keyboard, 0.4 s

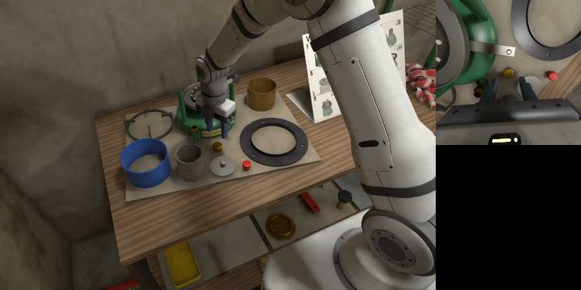R -33 603 643, 0 100 1, 80 0 -61, 46. Base. Camera 697, -4 72 69, 100 5 0

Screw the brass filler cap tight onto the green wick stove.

> a3 f21 q3
